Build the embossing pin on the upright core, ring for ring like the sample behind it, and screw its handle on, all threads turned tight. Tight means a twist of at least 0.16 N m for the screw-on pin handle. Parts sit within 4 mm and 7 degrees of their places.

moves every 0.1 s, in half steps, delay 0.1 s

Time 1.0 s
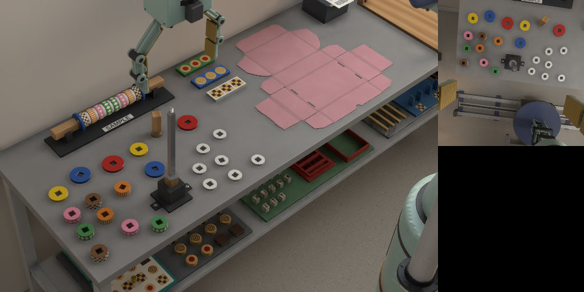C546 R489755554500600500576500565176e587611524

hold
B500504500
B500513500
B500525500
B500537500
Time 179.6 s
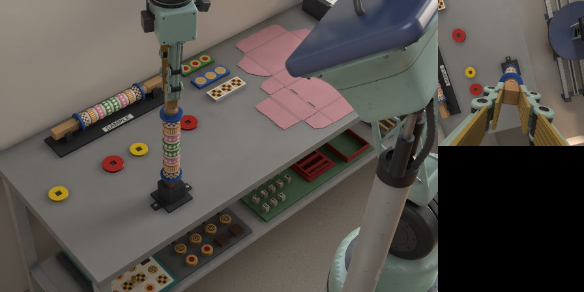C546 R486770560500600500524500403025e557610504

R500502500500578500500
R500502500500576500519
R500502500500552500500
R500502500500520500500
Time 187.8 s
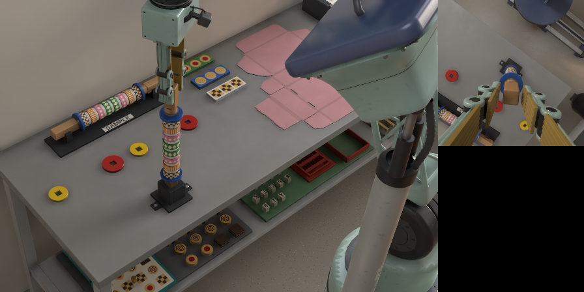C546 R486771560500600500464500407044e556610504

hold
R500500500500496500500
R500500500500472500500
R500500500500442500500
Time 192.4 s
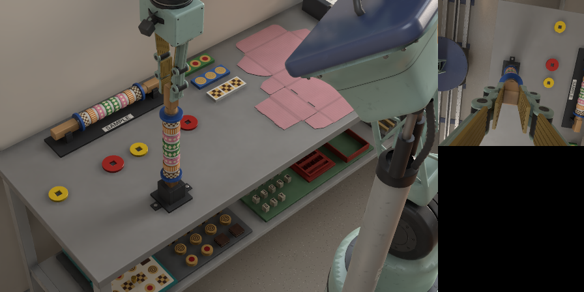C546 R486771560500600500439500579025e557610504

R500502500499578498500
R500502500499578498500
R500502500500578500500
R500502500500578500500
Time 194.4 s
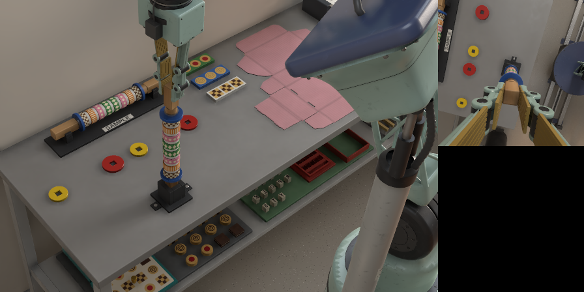C546 R486771560500600500570500428025e556610504

R500502500498578501500
R500502500500578500500
R500502500500578500500
R500502500500578500500
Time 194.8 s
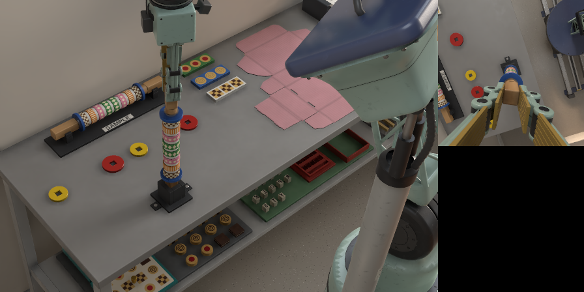C546 R486771560500600500517500401025e556610504

R500502500500576500519
R500502500500552500500
R500502500
hold
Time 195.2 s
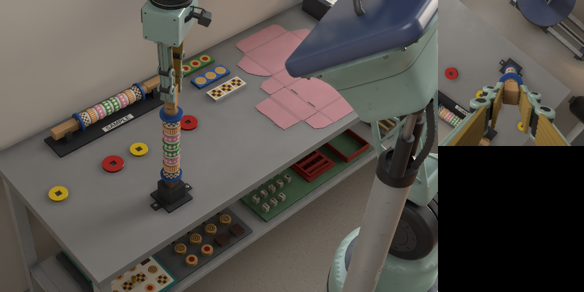C546 R486771560500600500465500406034e556610504

hold
R500498500500472500500
R500500500500440500500
R500500500500424500500
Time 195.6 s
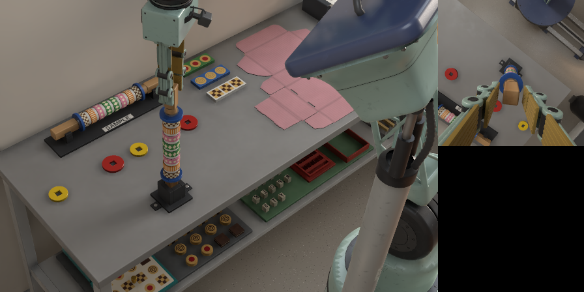C546 R486771560500600500472500404044e556610504

R500500500500422500500
R500500500500422500500
R500500500500422500500
R500500500500422500500
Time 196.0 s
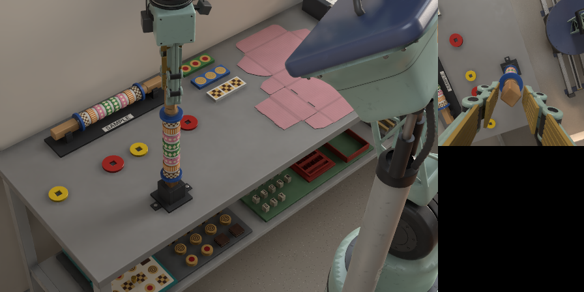C546 R486771560500600500531500405044e556610504

R500500500500422500500
R500500500500422500500
R500500500500422500500
R500500500500422500500
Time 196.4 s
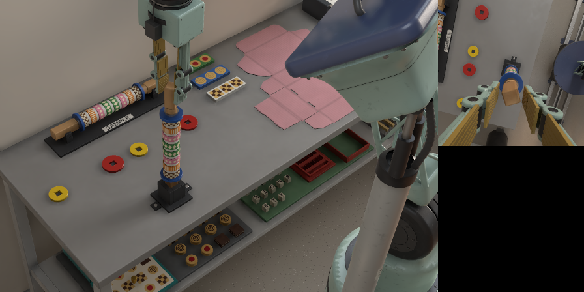C546 R486771560500600500579500439044e556610504

R500500500500422500500
R500500500500422500500
R500500500500422500500
R500500500500422500500
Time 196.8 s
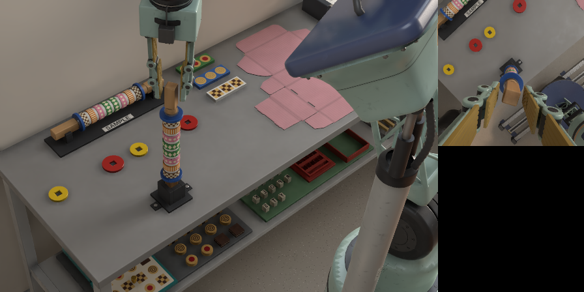C546 R486771560500600500600500495044e556610504

R500500500500422500500
R500500500500422500500
R500500500500422500500
R498500501500422500500
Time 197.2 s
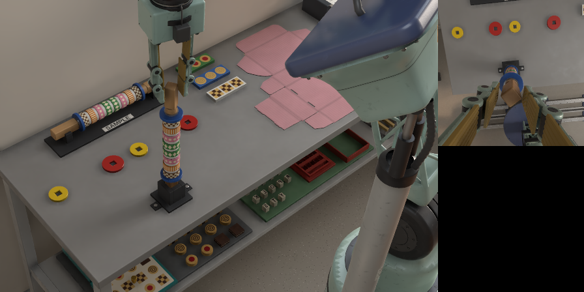C546 R486771560500600500585500553044e556610504

R500500500500422500500
R500500500500422500500
R500500500500422500500
R500500500500422500500
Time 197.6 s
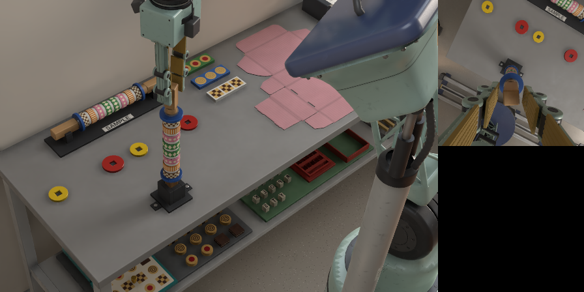C546 R485771560500600500540500592044e556610504

R500500500500424500500
R500500500500422500500
R500500500500422500500
R500500500500422500500
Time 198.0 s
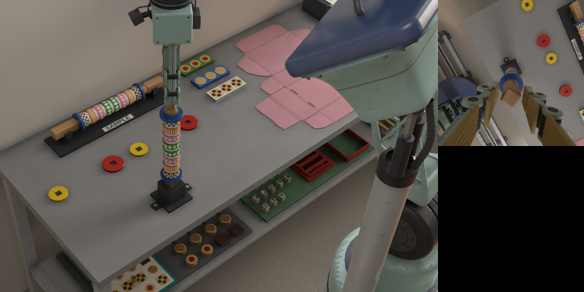C546 R485771560500600500481500598044e556610504

R500500500500422500500
R500500500500422500500
R500500500500422500500
R502498499501424502472
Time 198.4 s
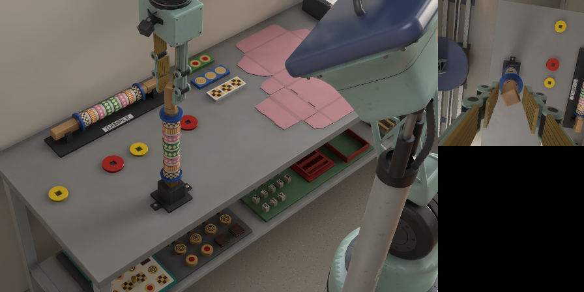C546 R485771560500600500428500570044e556610504

R500498500501444502500
R500500500500476500500
hold
R500502500500500500500
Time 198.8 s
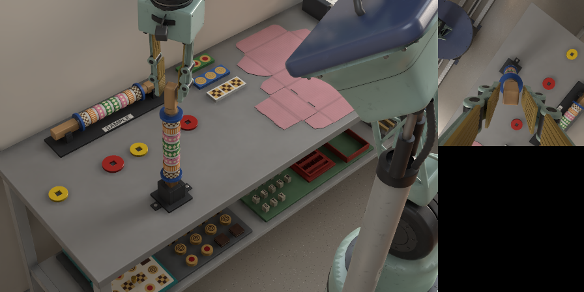C546 R486771560500600500407500536035e557610504

hold
hold
hold
hold
R500500500500534500500
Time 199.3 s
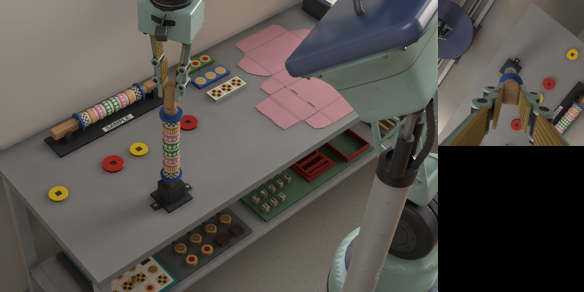C546 R486771560500600500407500536025e556610504

R500500500500566500500
R500500500500578500500
R500500500500578500500
R500500500500578500500
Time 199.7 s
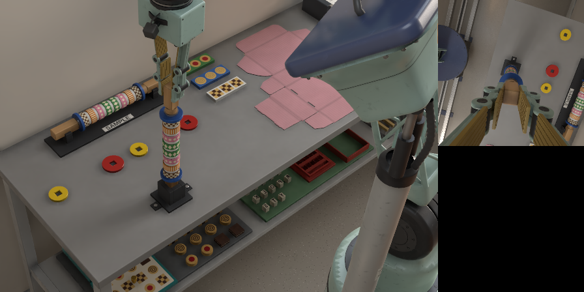C546 R486771560500600500428500570025e556610504

R500500500500578500500
R500500500500578500500
R500500500500578500500
R500500500500578500500
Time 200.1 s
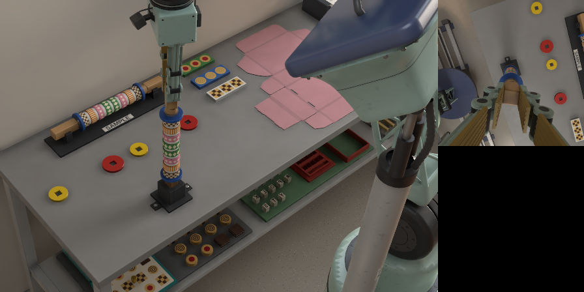C546 R486771560500600500480500598025e557610504

R500500500500578500500
R500500500498578501500
R500500500498578501500
R500500500500578500500
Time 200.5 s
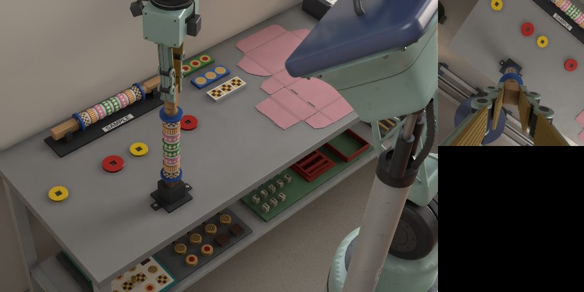C546 R486771560500600500540500592025e557610504

R499500498499578498500
R500500500498578501500
R500500500498578501500
R500500500498578501500
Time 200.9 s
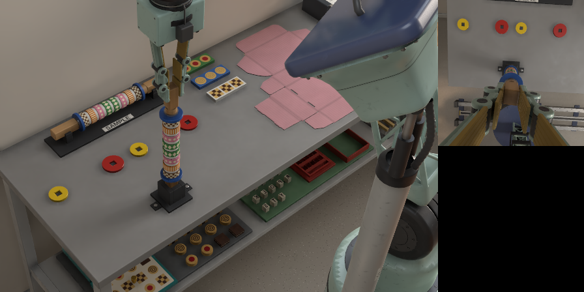C546 R486771560500600500585500553025e556610504

R498500501500578500500
R500500500500578500500
R500500500498578501500
R500500500498578501500
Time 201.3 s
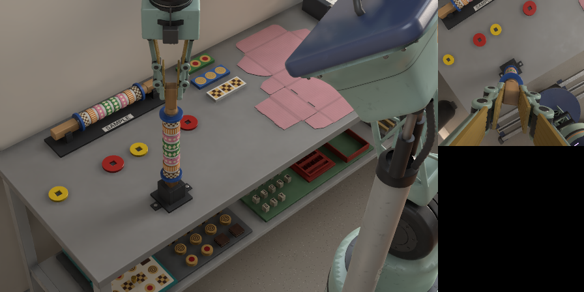C546 R486771560500600500600500496025e556610504

R500500500500578500500
R499500498500578500500
R500500500498578501500
R500500500498578501500
